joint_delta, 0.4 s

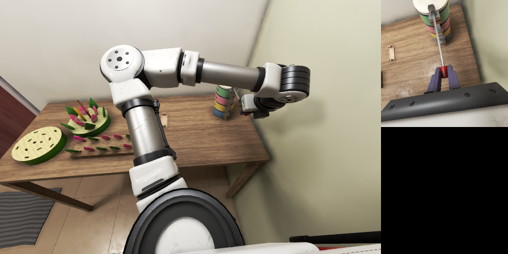R joints -25 111 78 128 96 95 -105, 611 -247 980, 52 1 -86, 1 -100 -1, 16. Torso joints 564. Camera 246 -6 1351, 64 -5 -77, -9 -100 0

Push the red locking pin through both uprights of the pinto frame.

R496494512477511491524484
